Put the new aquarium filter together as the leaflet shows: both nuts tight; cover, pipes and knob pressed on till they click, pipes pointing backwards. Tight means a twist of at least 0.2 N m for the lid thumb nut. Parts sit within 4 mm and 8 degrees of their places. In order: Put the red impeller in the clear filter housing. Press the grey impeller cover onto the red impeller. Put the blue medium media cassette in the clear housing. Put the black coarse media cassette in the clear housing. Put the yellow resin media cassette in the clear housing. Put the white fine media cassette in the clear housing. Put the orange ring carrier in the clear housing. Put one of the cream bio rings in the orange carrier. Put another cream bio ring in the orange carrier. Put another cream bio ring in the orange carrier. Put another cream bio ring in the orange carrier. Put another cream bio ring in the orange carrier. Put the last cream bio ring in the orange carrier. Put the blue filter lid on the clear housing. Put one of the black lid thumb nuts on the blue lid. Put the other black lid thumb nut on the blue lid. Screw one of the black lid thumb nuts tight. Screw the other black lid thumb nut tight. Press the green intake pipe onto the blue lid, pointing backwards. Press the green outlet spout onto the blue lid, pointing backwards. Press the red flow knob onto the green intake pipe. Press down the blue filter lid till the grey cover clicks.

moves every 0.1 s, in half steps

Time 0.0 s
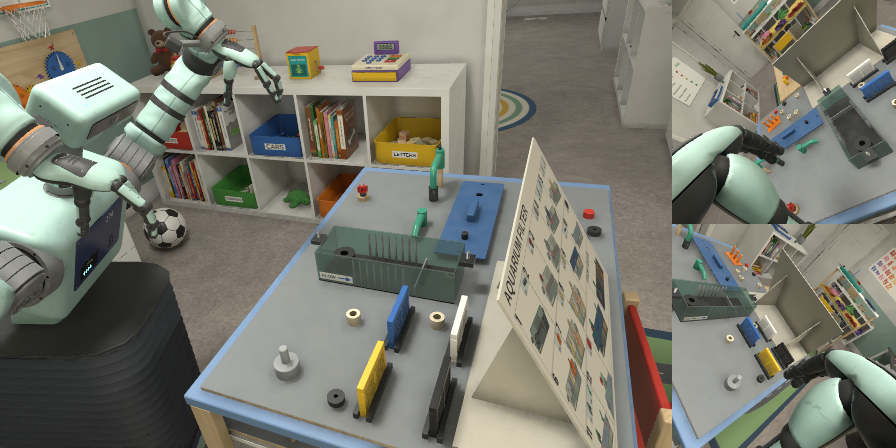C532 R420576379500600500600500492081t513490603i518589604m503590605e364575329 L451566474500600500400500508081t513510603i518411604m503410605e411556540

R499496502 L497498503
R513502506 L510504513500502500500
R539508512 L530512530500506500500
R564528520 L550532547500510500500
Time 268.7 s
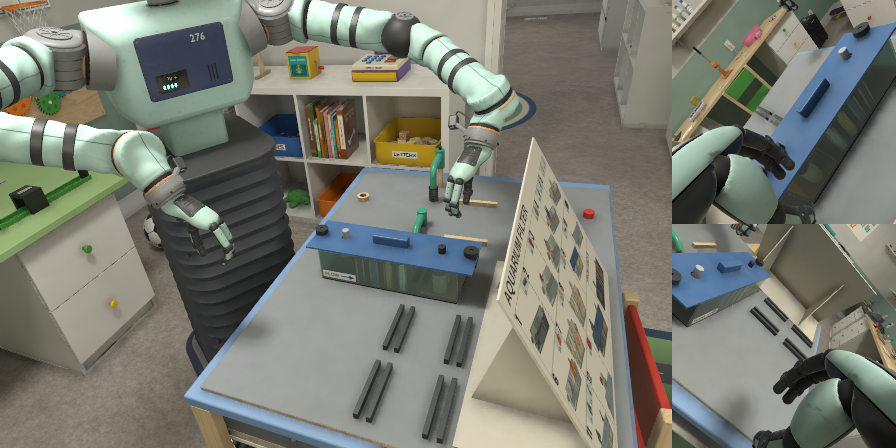C532 R435612413499600500589501454037t512514604i520564605m505564605e348539410 L546620448500600500559500580037t513485604i520436605m506436605e529555526

Re472572508
Re477574512
Re482576516
Re486560514
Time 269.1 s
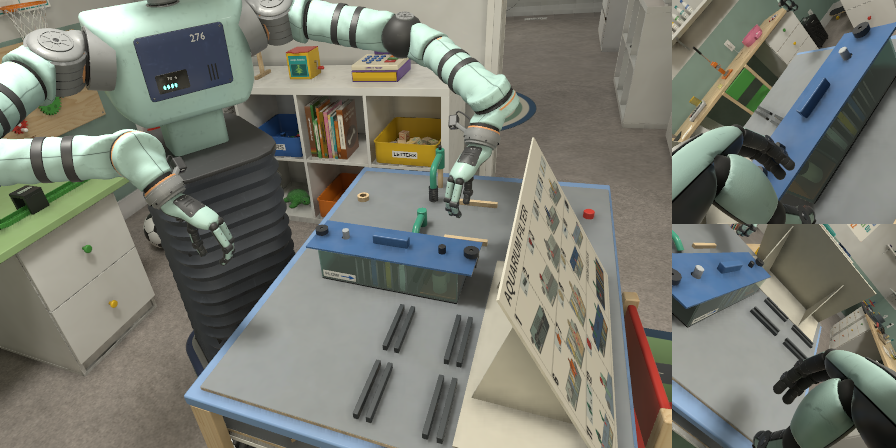C532 R435612413499600501589501454037t512514604i520564605m505564605e342555412 L546620448500600500559500580037t513485604i520436605m506436605e529555526

hold
hold
hold
L498486527500512500500t500499500i500501500m500502500e504504517
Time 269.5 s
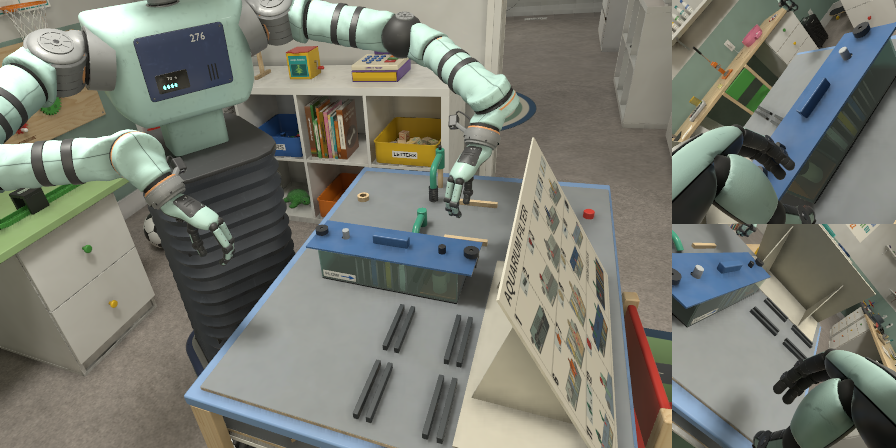C532 R435612413499600500589501454037t512514604i520564605m505564605e341559413 L546620448499600500561500580037t513485604i520436605m506436605e529555526

L499476554500528500500t500494499i500502500m500503499e507508535
L502476582500542500500t500499500i500501500m500501500e510508545
L502480606500552500500e511508556
L503486618500556500500e509504557
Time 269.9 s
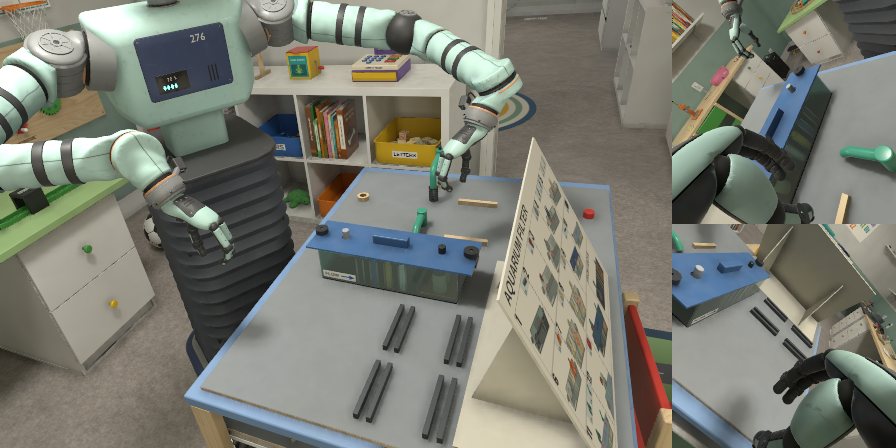C532 R435612414499600500589501454037t512514604i520564605m505564605e341559413 L547616468501600499583500555033t513483604i520438605m506437605e531556538

L505488619502558501500
L503490618502560501500
R497498500 L502492619502560501500
L502492619503560500500
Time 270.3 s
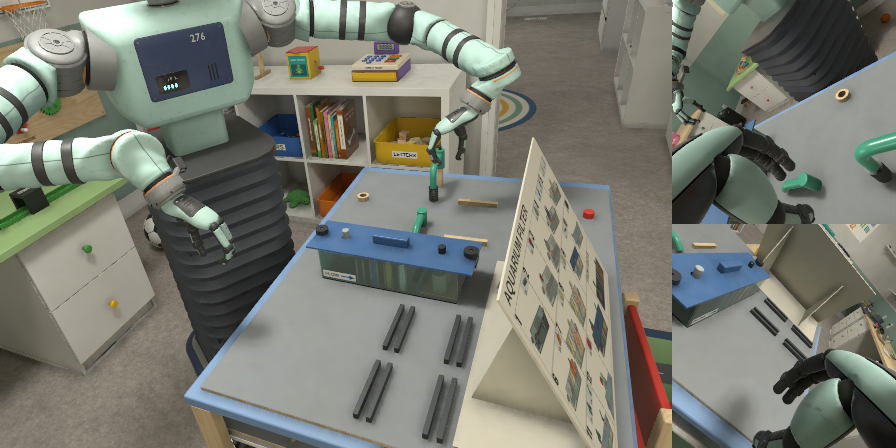C532 R435612413499600500589501454037t512514604i520564605m505564605e341559413 L548614494501600499599499514034t513484604i520438605m506437605e533553551

L502492619503560500500
L503496618503558503500
L503500612503556503500
L502506588502544501500
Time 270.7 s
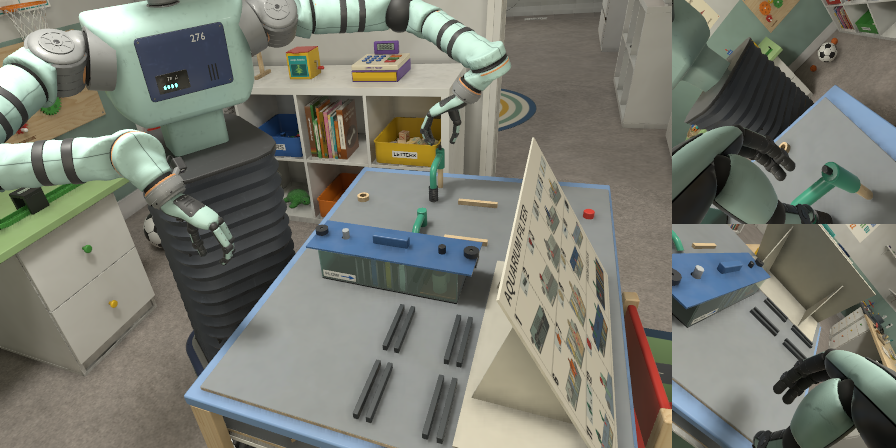C532 R435612414499600500589501454037t512514604i520564605m505564605e341559413 L549615518500600499596500472034t513484604i520438605m506437605e532548564

L500510560502530501500
L497506531503516500500
hold
hold
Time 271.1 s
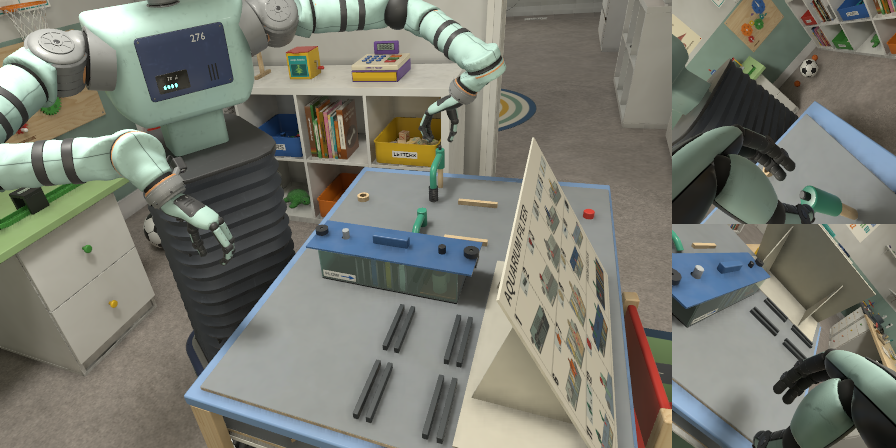C532 R435612413499600500589501454037t512514604i520564605m505564605e341559413 L549616524500600500593500462034t513484604i520438605m506437605e531547567

hold
L497516500
L496534499
L497542500
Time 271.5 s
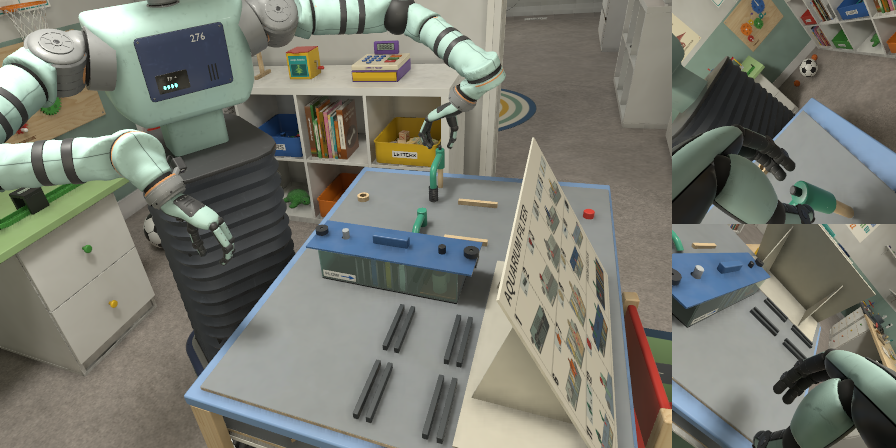C532 R435612414499600500589501454037t512514604i520564605m505564605e341559413 L549622523500600500593500462034t513484604i520438605m506437605e531550566

L497542500
L496534502
L496524502
L497510500
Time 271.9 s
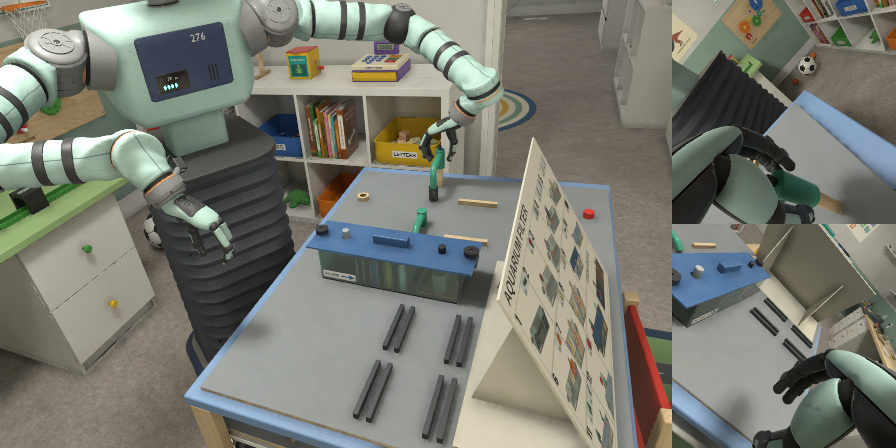C532 R435612414499600500589501454037t512514604i520564605m505564605e341559413 L549629524500600500593500463034t513484604i520438605m506437605e531556565

L499500502
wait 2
L497496500t500498500i500502500m500503500
Lt500496500i500504500m500505500
Lt500496500i500504500m500505500
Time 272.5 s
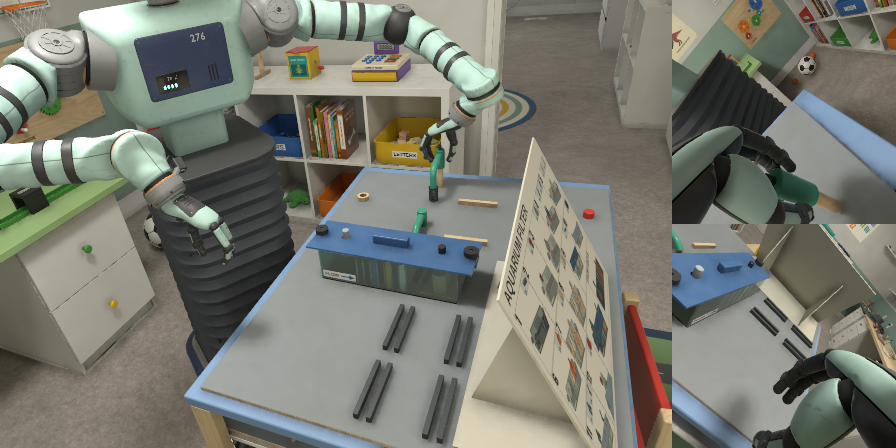C532 R435612413499600500589501454037t512514604i520564605m505564605e341559413 L549629524500600500593500463029t513482604i520440605m506441605e531556564

Lt500496500i500504500m500505500
Lt500496500i500504500m500505500
Lt500496500i500504500m500505500
Lt500496500i500504500m500505500
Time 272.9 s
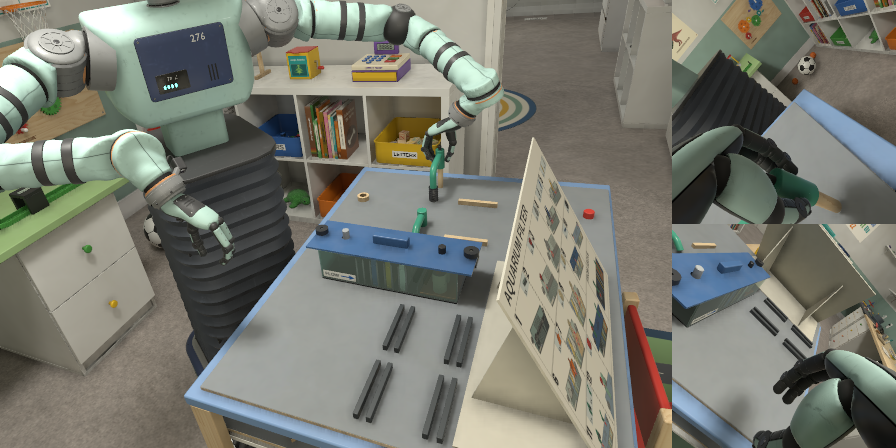C532 R435612414499600500589501454037t512514604i520564605m505564605e341559413 L549629524500600500593500463020t513478605i520445605m506446605e531556564

Lt500496500i500504500m500505500
Lt500501500i500504500m500501500
Lt500499500i500501500m500501500
Lt501490497i499503499m500505498
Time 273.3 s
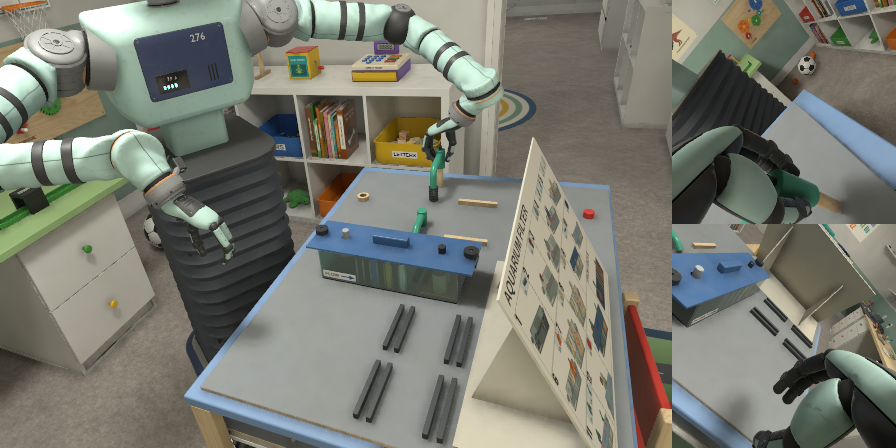C532 R435612414499600500589501454037t512514604i520564605m505564605e341559413 L549629524500600500593500463018t513478605i520447605m506448606e531556565

Lt502481494i499506498m499508496
Lm499508496
L497494500t501484495i499507497m499509496
L497486500
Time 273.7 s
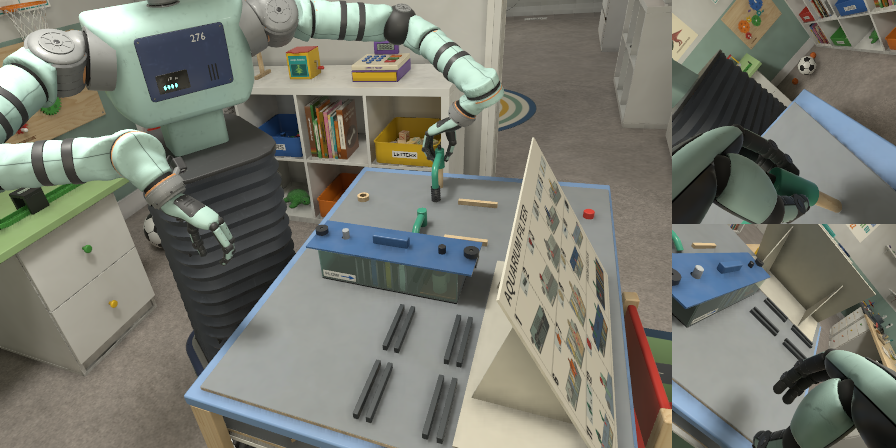C532 R435612413499600500589501454037t512514604i520564605m505564605e341559413 L549629523500600500593500463015t513475604i520447605m505448605e531556565

L496468499499498502500m500508497e503476503
L491452495499492502500i499507498
L475458474500468500500
L460470454500444500500t501482494i499508498m500509496
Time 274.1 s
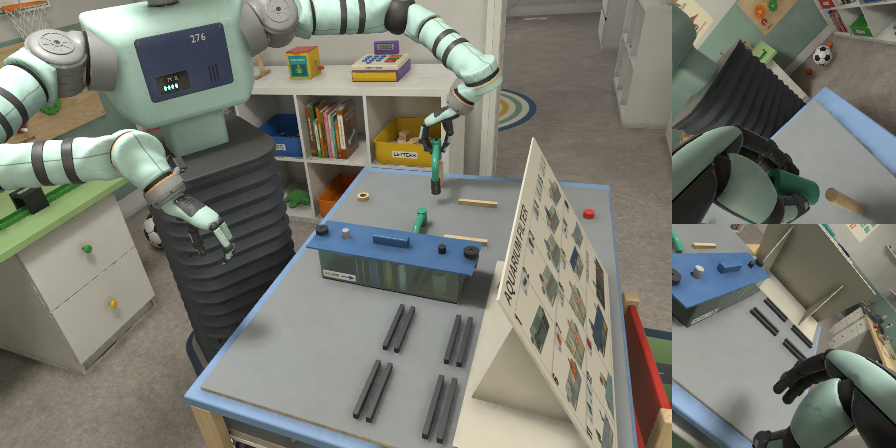C532 R435612414499600500589501454037t512514604i520564605m505564605e341559413 L546621519500600500598500479015t513475604i520447605m505448605e531550566

L454480443499432502500t501480493i498509497m499510495
L452486439497430500500t501478492i498510497m499511495
L451488441497430500500
L451488441496428502500
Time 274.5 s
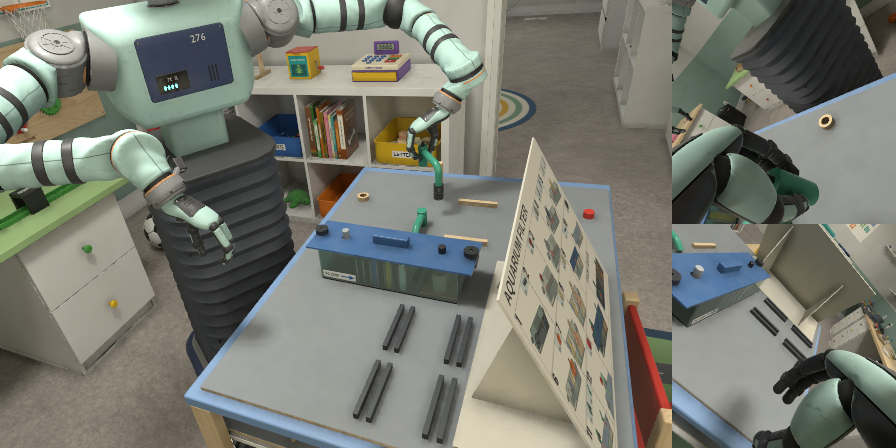C532 R435612413499600500589501454037t512514604i520564605m505564605e341559413 L535619506501600500595500532014t513475604i520447605m505449605e530547570

L451488441496428502500i498511496
L451488441497430500500
L451490441497430500500
L451492441497428500500
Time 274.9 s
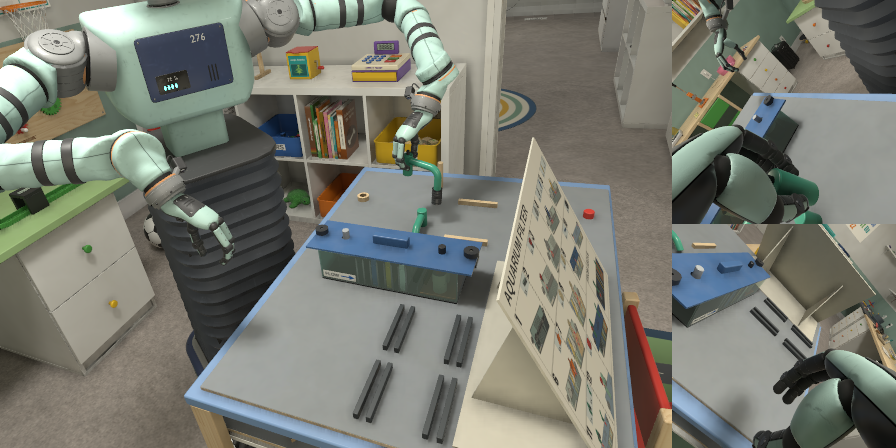C532 R435612414499600500589501454037t512514604i520564605m505564605e341559413 L525617493501600500565499576014t513475604i519448605m505449605e529544574

L452492442498430499500
L452492445498432499500
L452490445496436499500
L451490446496440499500
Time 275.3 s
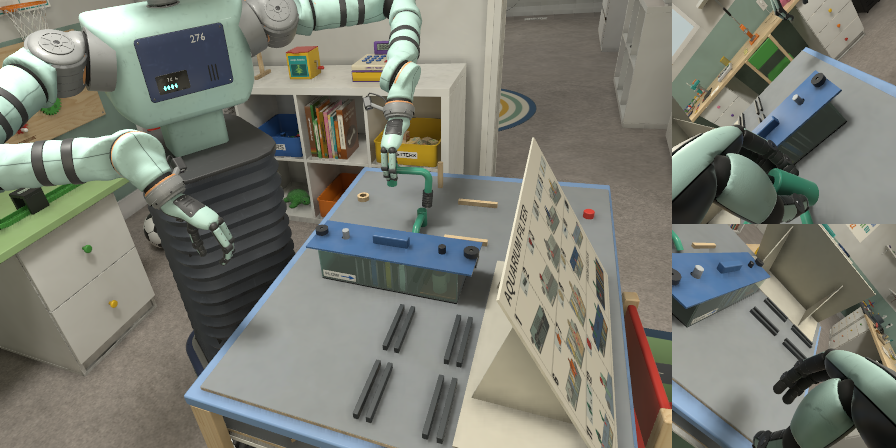C532 R435612413499600500589501454037t512514604i520564605m505564605e342559413 L517616482502600501525499597014t513475604i519448605m505449605e530543570

L452490445497438500500
L453490440497432497500
L453492437497428497500
L452492436497428497500
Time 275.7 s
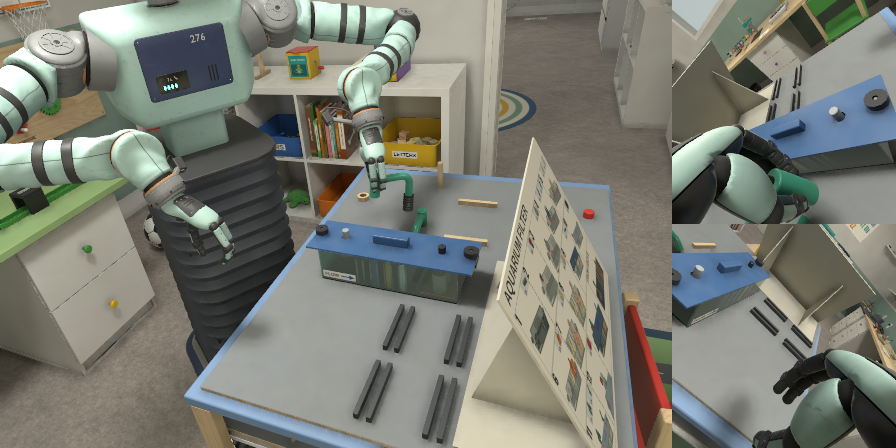C532 R435612414499600500589501454037t512514604i520564605m505564605e342559413 L505616468501600501469499595014t513475604i519448605m505449605e531558558

L450492438498428496500
L450492438500428497500
L450494438500430497500
L451496441501432496500
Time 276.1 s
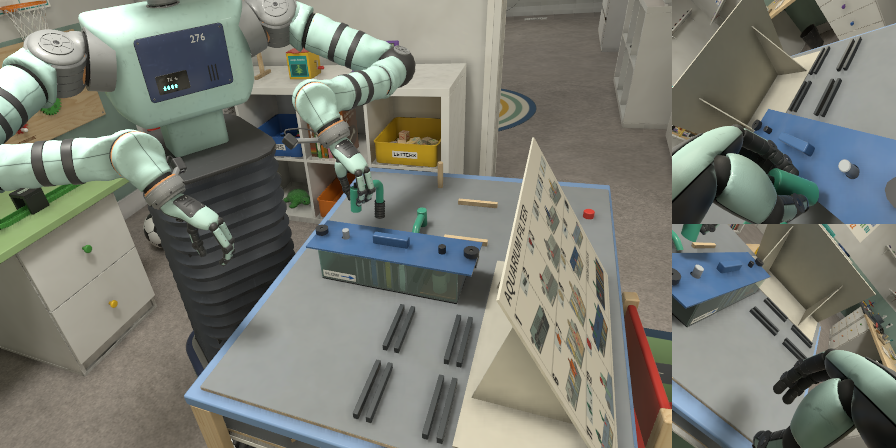C532 R435612413499600500589501454037t512514604i520564605m505564605e342559413 L495615454501600502424499565014t513475604i519448605m505449605e525573531

L457500448501442496500
L465506461500456497500
L478506479500472497500
L491500492
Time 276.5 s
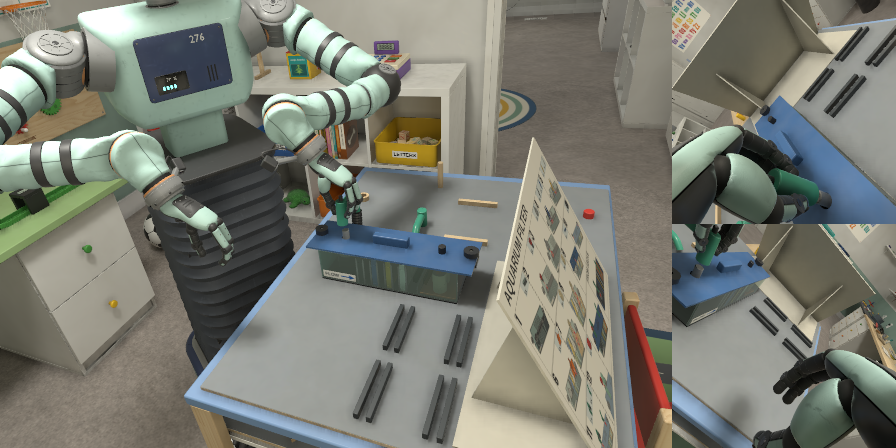C532 R435612413499600500589501454037t512514604i520564605m505564605e341559413 L489616447502600503409500541014t513475604i519448605m505449605e514577513

hold
L500496503
hold
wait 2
L502498504
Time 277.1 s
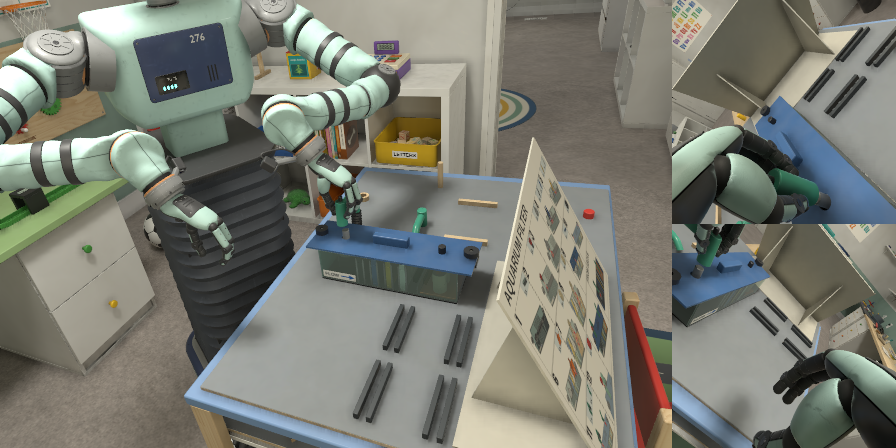C532 R435612413499600500589501454037t512514604i520564605m505564605e341559413 L489616446502600503409501541014t513475604i519448605m505449605e514577513

Lt500479492m500511495
hold
hold
hold
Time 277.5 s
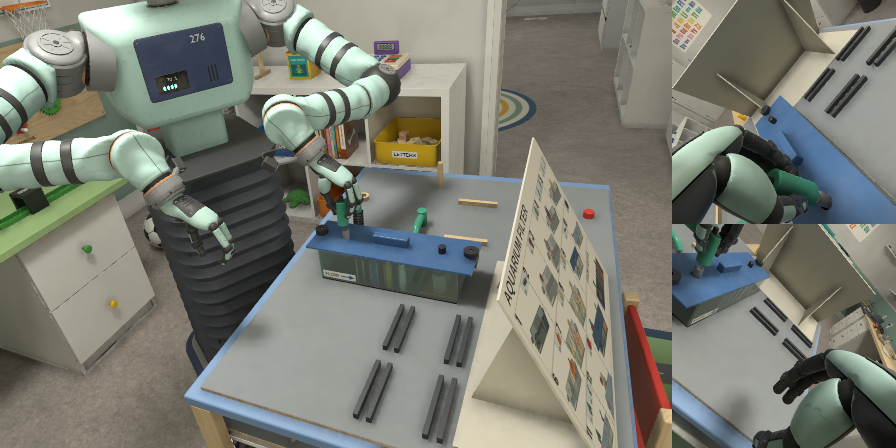C532 R435612413499600500589501454037t512514604i520564605m505564605e341559413 L489617447502600503409501541014t512475604i519448605m505449605e514577513

L499498502501502498500
L499498502504504498500
L500498503504504498500
L500500503504504498500
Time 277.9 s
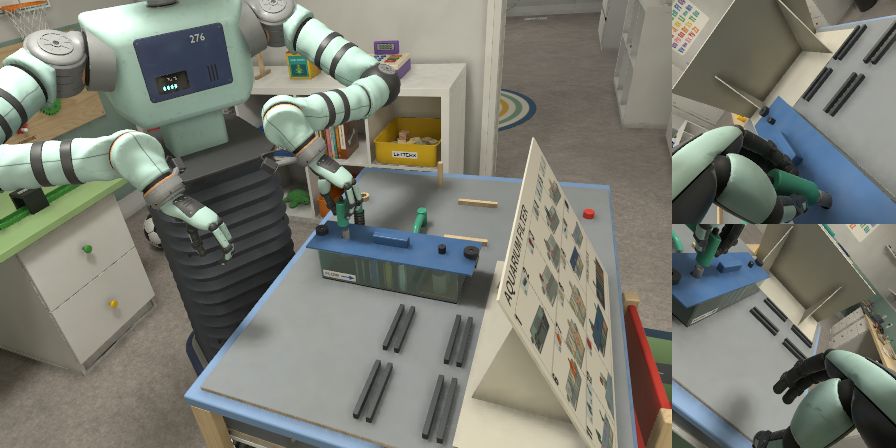C532 R435612413499600500589501454037t512514604i520564605m505564605e341559413 L489617447503600505410501543014t512475604i519448605m505449605e514577513

L500502503503504497500
L500502500503504497500
L499504502
L500506503
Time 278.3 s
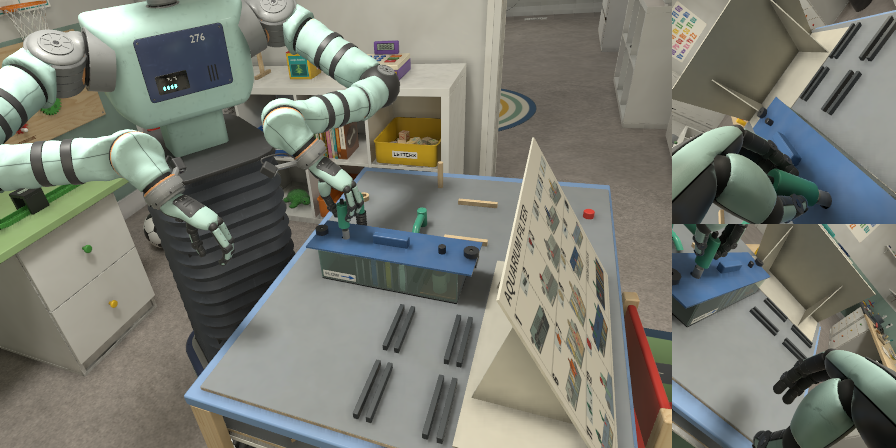C532 R435612413499600500589501454037t512514604i520564605m505564605e341559413 L490618447505600507411501545014t512475604i519448605m505449605e514578512

L500508503
L499508502
L497508503
L500508503
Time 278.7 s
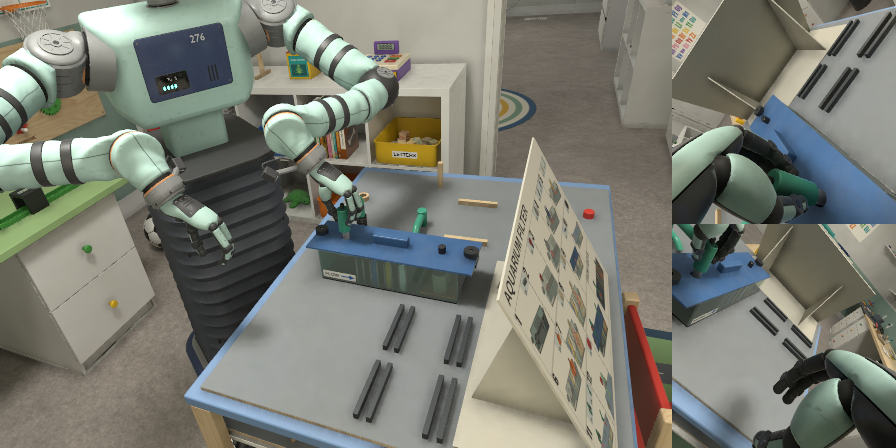C532 R435612413499600500589501454037t512514604i520564605m505564605e341559413 L490621446505600507411501545014t512475604i519448605m505449605e513579513

L500508503
L497508503
L499508502
L499506502
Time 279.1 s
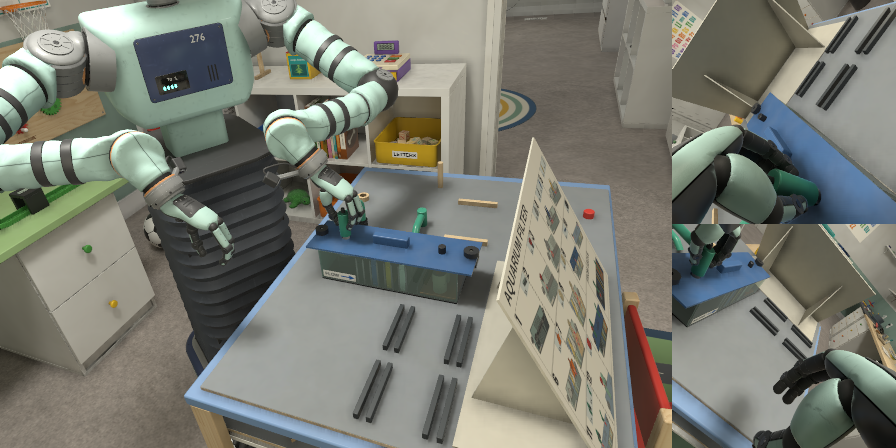C532 R435612413499600500589501454037t512514604i520564605m505564605e341559413 L490623447505600507411501545014t512475604i519448605m505449605e513580513

L497502503
hold
Lt503479492
hold
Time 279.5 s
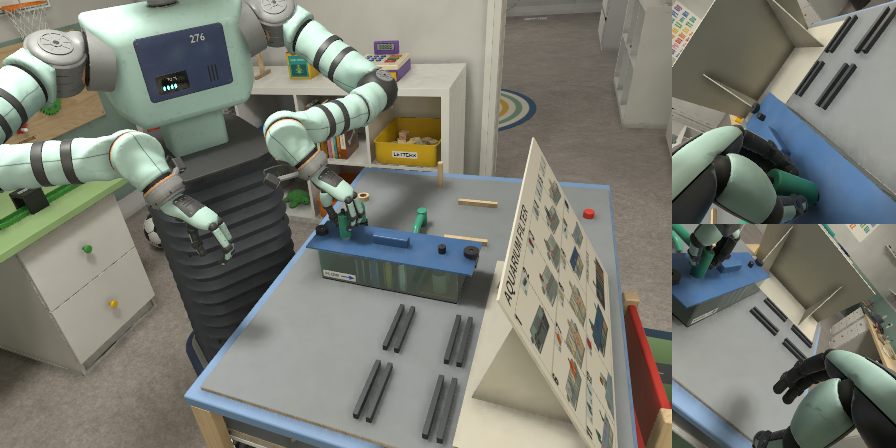C532 R435612413499600500589501454037t512514604i520564605m505564605e341559413 L490624447505600507411501545014t512475604i519448605m505448605e512580513

hold
L499500502500496500500
L499502502500492500500
L499508502
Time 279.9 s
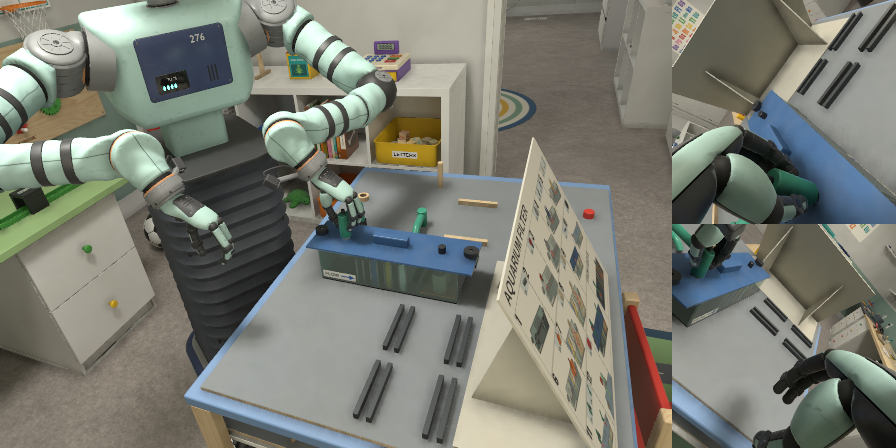C532 R435612413499600500589501454037t512514604i520564605m505564605e341559413 L490624446505600507409502542014t512475604i519448605m505449605e512581513

L499512502
L499514504
L499518504
hold
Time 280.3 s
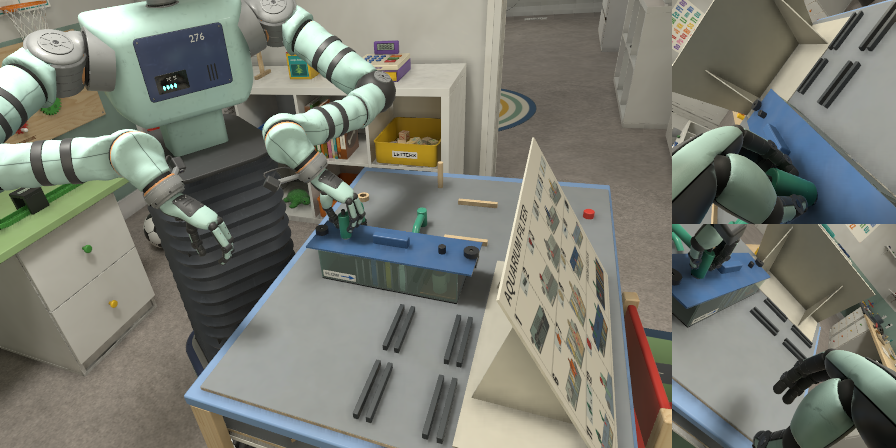C532 R435612414499600500589501454037t512514604i520564605m505564605e342559413 L490625446505600507409502542014t511475604i519448605m505449605e512581513

L497514503
L497506503
L497500503
L499500502
hold
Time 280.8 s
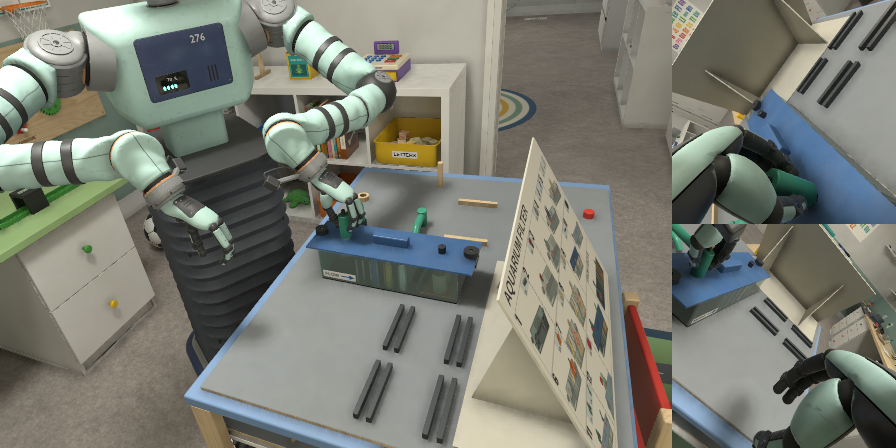C532 R435612413499600500589501454037t512514604i520564605m505564605e342559413 L490624446505600507409502542014t511475604i519448605m505448605e512581513

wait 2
Lt502484495i499507498m500508497
L497500503t501495499i500502499m500502499
L497498503t500501500i500499500m500499500
Lt500501500i500499500m500499500
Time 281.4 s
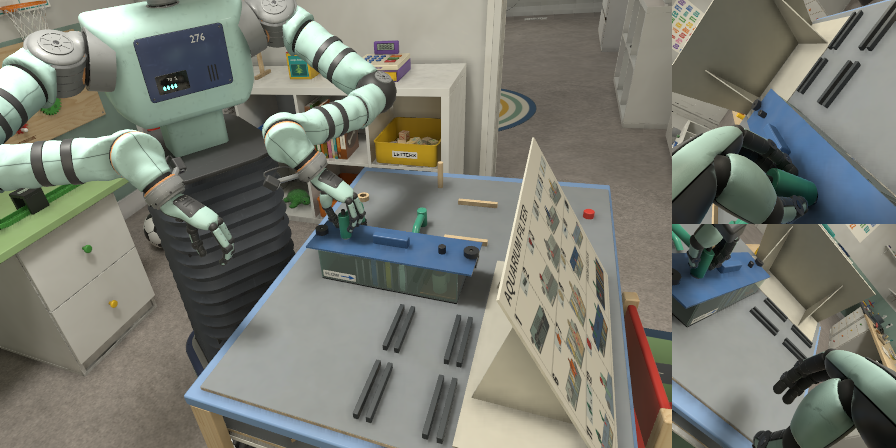C532 R435612413499600500589501454037t512514604i520564605m505564605e341559413 L490624446505600507409502542017t511476604i520446605m505447605e512581513

L499496502t500502500i500499500m500499500
L500490503t500502500i500498500m500498500
L500470503t500506500i500494500m500493500
L500448503500502500500t501506500i500493500m500492499
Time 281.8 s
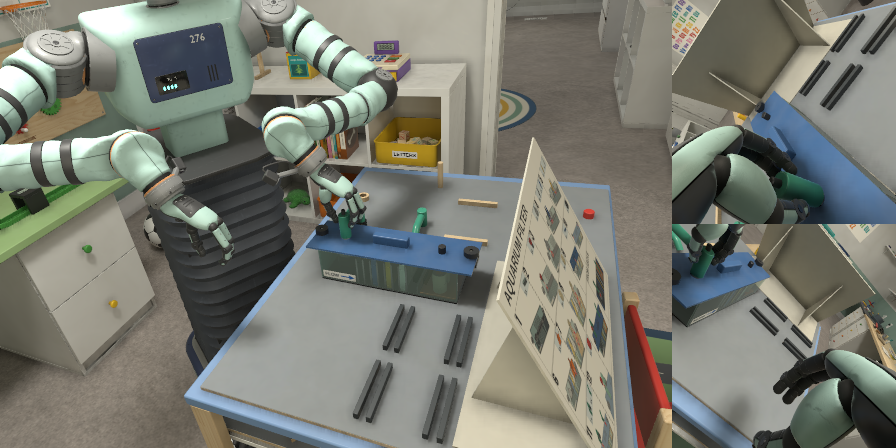C532 R435612413499600500589501454037t512514604i520564605m505564605e341559413 L490620447505600507409501542025t511480604i520442605m505442605e512580513

L506442508500514500500t501504500i500496500m501495499
L514450514500532500500m501498500
L523474522499550502500
L530498530500564503500e547484587
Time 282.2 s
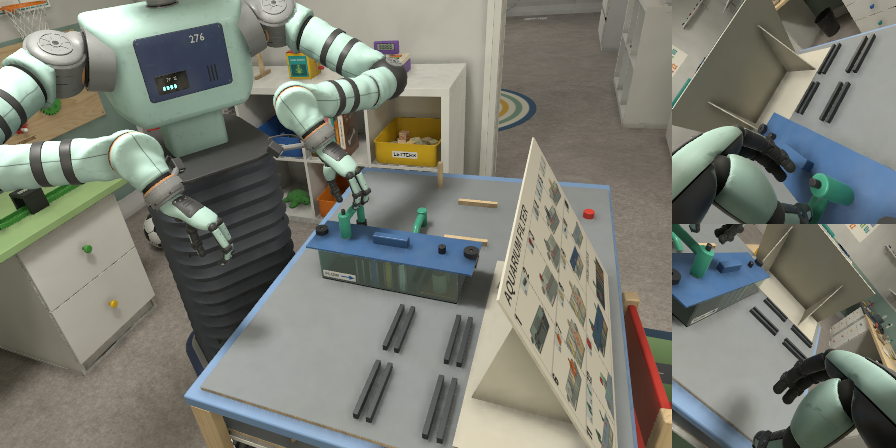C532 R435612413499600500589501454037t512514604i520564605m505564605e341559413 L494613450506600506426501567031t512482604i520439605m506438605e519576520

L536506532499572502500
L536510532497574503500
L534512531499574504500i500499500
L534512531499574504500
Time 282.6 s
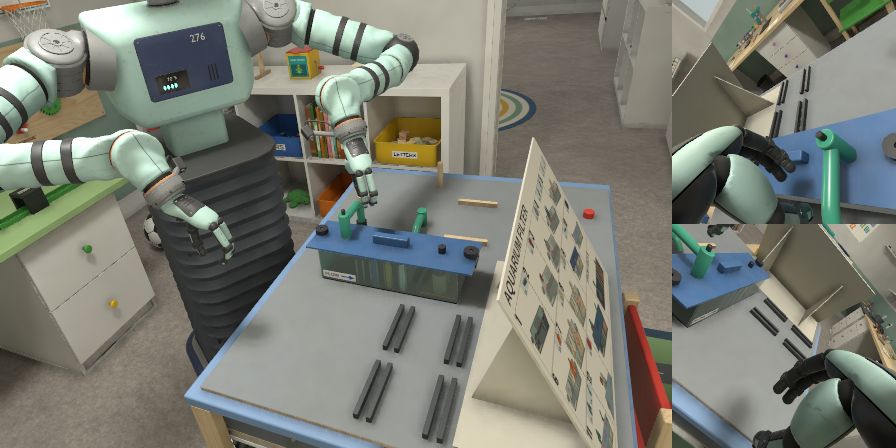C532 R435612414499600500589501454037t512514604i520564605m505564605e341559413 L501615456506600502473500596031t512482604i520439605m506439605e528569541

L534514531499574504500
L534514531499572504500
L535514530500572503500
L537514528500572503500
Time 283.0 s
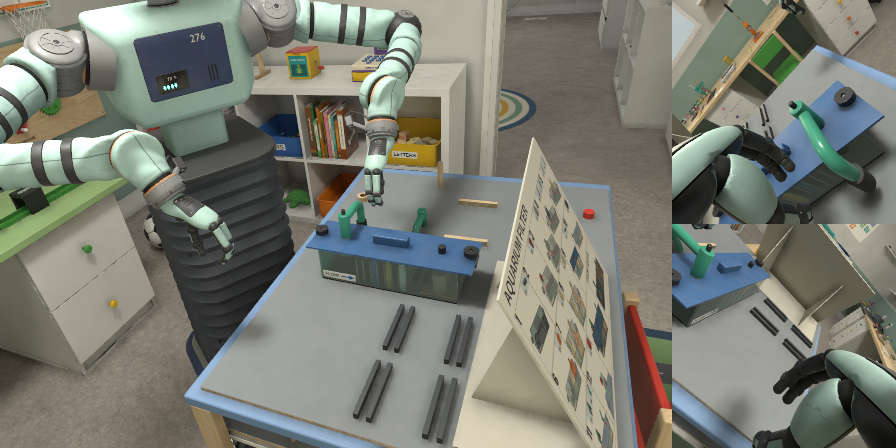C532 R435612413499600500589501454037t512514604i520564605m505564605e341559413 L509619463505600499529499596031t512482604i520439605m506439605e532558554

L537514528502572504500
L537514528502572504500
L534514528502572504500
L532516530502572504500
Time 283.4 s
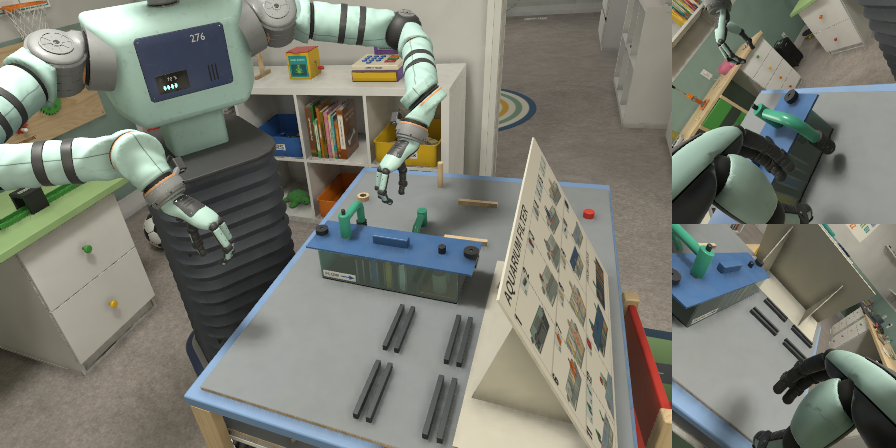C532 R435612413499600500589501454037t512514604i520564605m505564605e341559413 L517622469502600497575500566031t512482604i520439605m506439605e532558554

L531516528503574503500
L531516528503574503500
L532518530504574501500
L532520530503574500500
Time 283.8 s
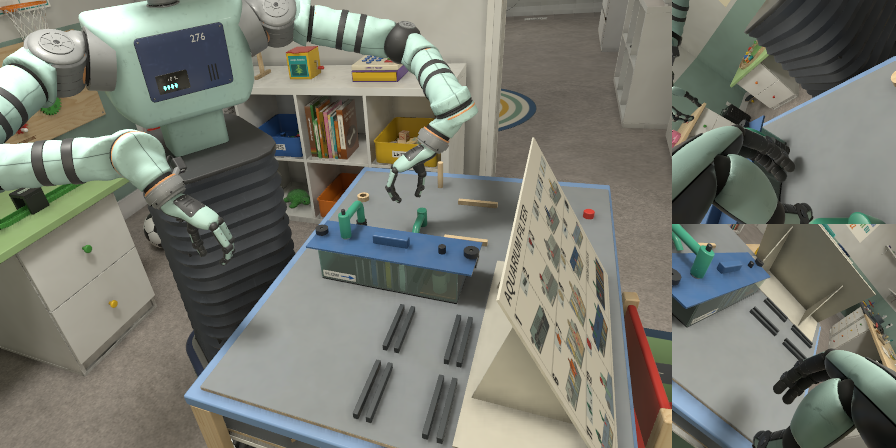C532 R435612413499600500589501454037t512514604i520564605m505564605e341559413 L525627475499600498599501515031t512482604i520439605m506439605e530563545

L531520528504572498500
L529522527504570498500
L523522522504558498500
L517520517504540498500
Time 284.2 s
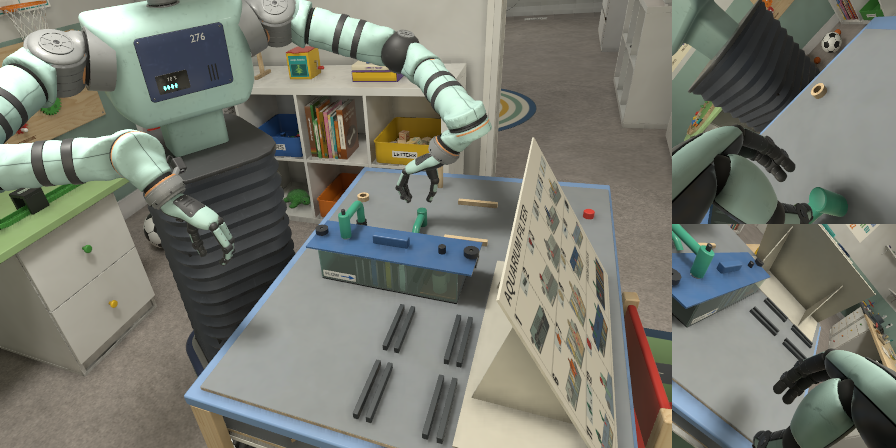C532 R435612413499600500589501454037t512514604i520564605m505564605e341559413 L531632480499600499595501468031t512482604i520439605m506439605e528565535

L508510509503522497500
hold
L497498503
hold
hold
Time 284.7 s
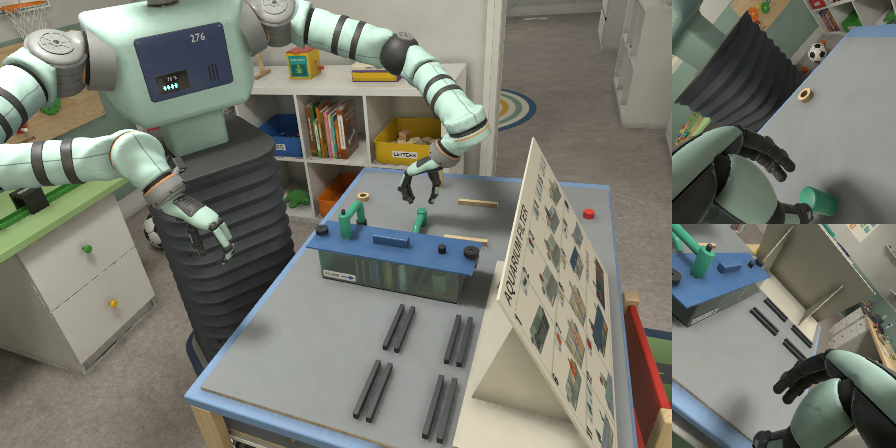C532 R435612413499600500589501454037t512514604i520564605m505564605e341559413 L532633481500600500593500463031t512482604i520439605m506439605e528566533

hold
L498524499t501502500i500499500m500499500
L498550499
L500550500
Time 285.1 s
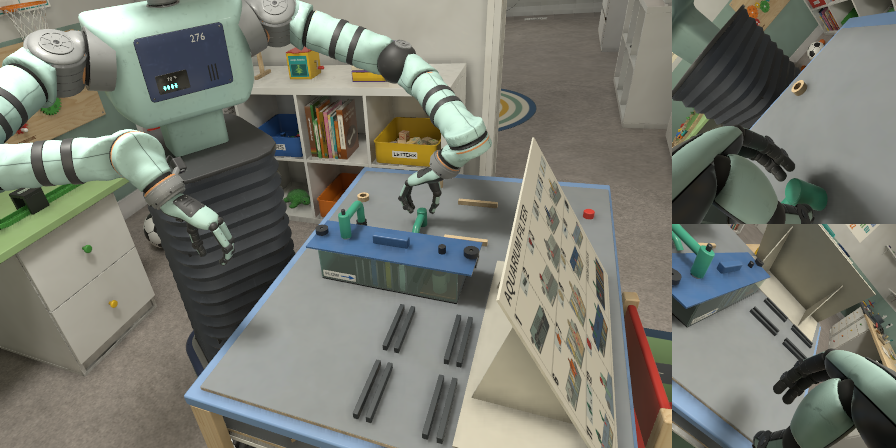C532 R435612413499600500589501454037t512514604i520564605m505564605e341559413 L532641481499600501593501463034t513484604i520438605m506438605e526570531

L499536502
L497518503
hold
L499496502
hold
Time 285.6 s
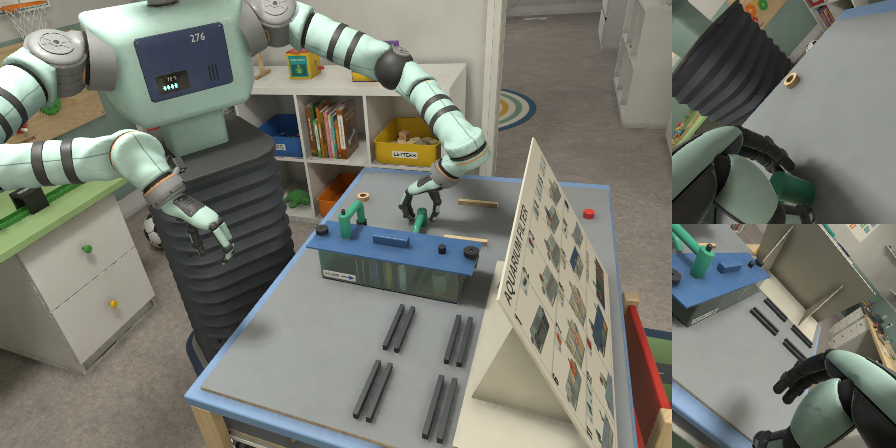C532 R435612413499600500589501454037t512514604i520564605m505564605e341559413 L532645481500600500593501463034t513484604i520438605m506438605e524573529

hold
hold
hold
L497496500
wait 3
Lt500496500i500504500m500505500
hold
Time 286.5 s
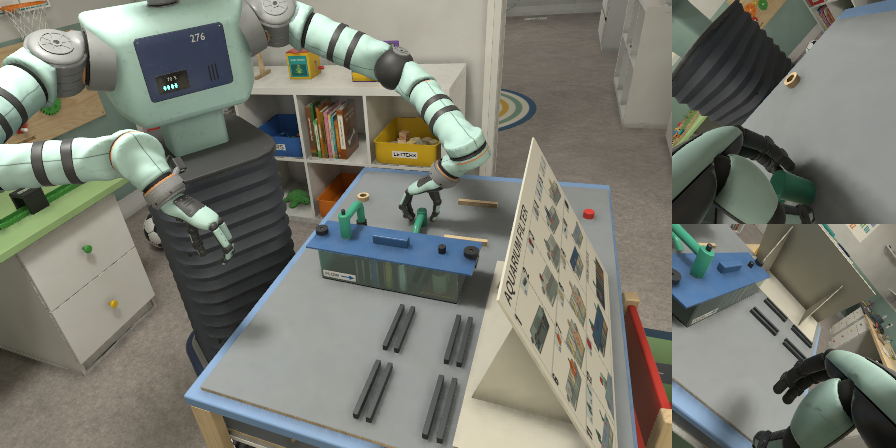C532 R435612413499600500589501454037t512514604i520564605m505564605e341559413 L532645481500600500593500463033t513484604i520438605m506438605e524573529

Lm500505500
Lt500496500i500504500m500505500
Li500504500m500505500
Lm500505500
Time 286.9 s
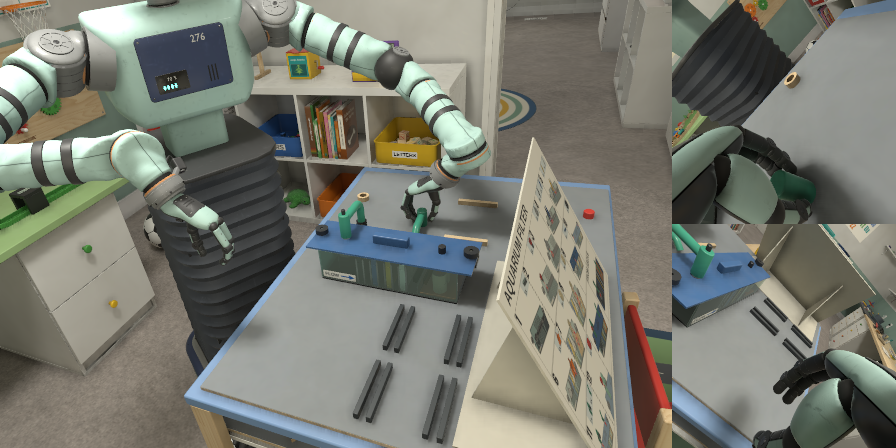C532 R435612413499600500589501454037t512514604i520564605m505564605e341559413 L532645481500600500593500463024t513480604i520443605m506444605e524573529

Lt500497501i500504501m500505500
Lm500505500
Lt500501500i500505500m500500499
Li500507499m500499499
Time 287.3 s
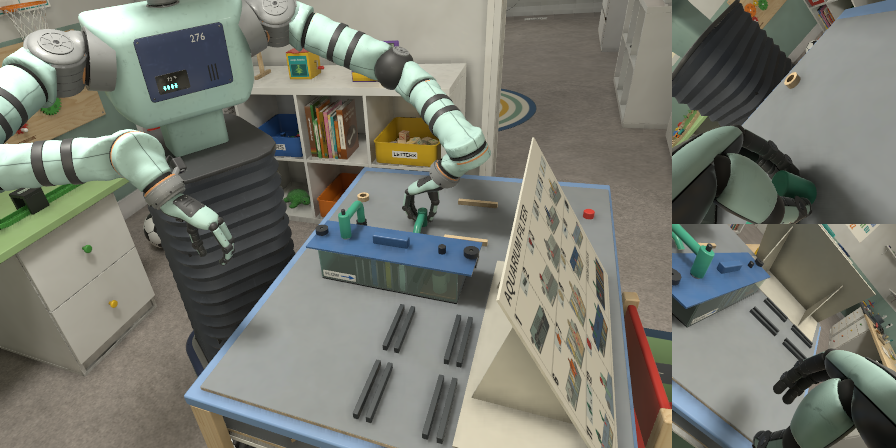C532 R435612413499600500589501454037t512514604i520564605m505564605e341559413 L532644481500600500593500463018t513478605i520447606m506448606e524573529

Lt500493499i500504499m500504499
Lt501485497i499507498m499508498
Lt501478493i498510496m499511496
Lt501482494i498509496m499509496
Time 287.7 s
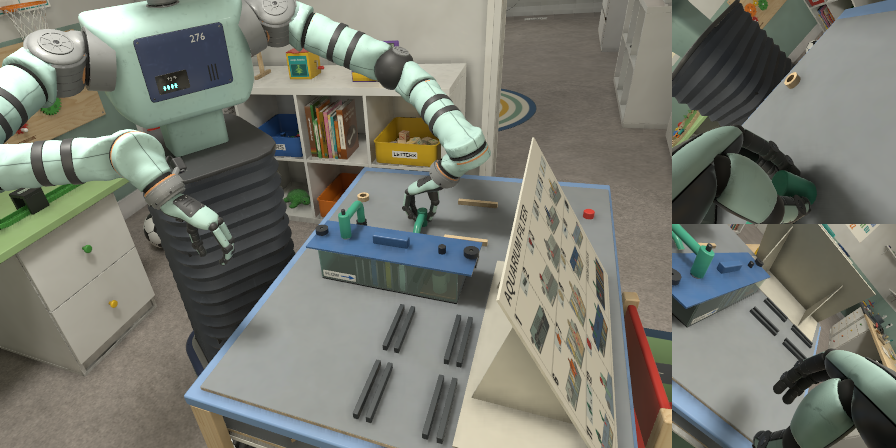C532 R435612413499600500589501454037t512514604i520564605m505564605e341559413 L532645481500600500593500463015t513476605i520448606m505450605e524573529

L499496502
L499492502t501484495
L498480499500498500500
L500462497500494500500
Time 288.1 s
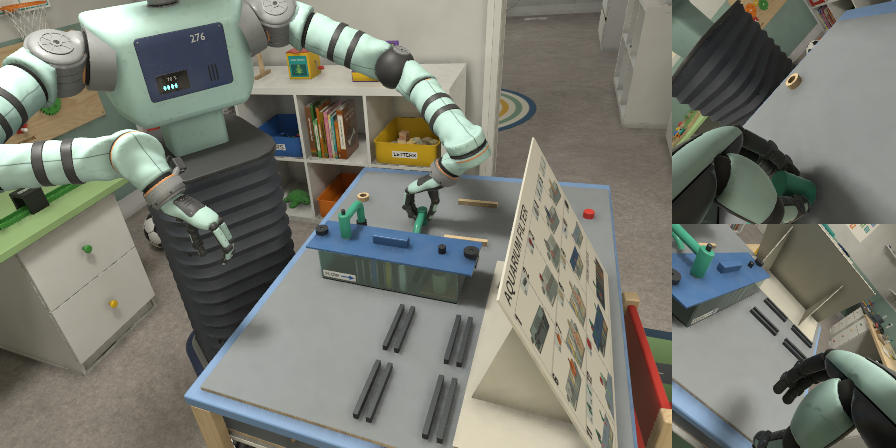C532 R435612413499600500589501454037t512514604i520564605m505564605e341559413 L532643480500600500593500463015t513476604i520448605m505450605e524572529

L499454489500478500500t501482495i499510497m500509496
L499462473497452500500t502481494
L500470463497436500500t502480493i498511496m500510495
L500474463499430502500t502478492i497512496m499511495e509488518
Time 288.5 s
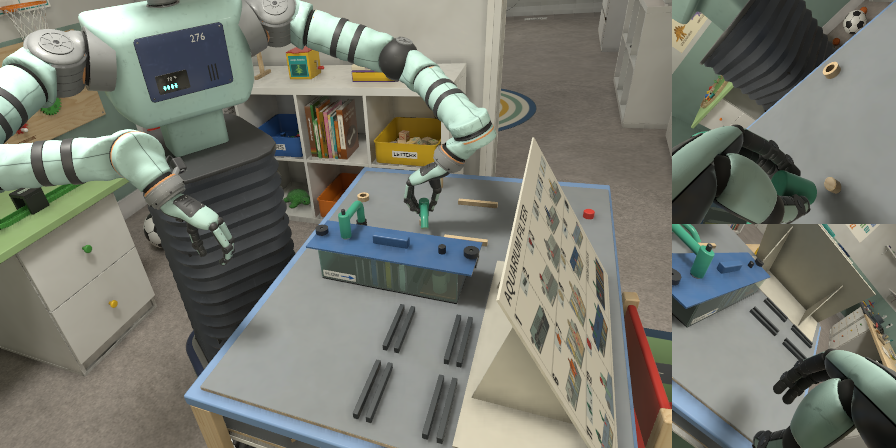C532 R435612413499600500589501454037t512514604i520564605m505564605e341559413 L532636476500600500599500488014t513476605i521449605m506450605e527568533

L498478462497430500500t502477491m499512494
L499478460497430500500
L499480460497430500500
L499480460496430499500
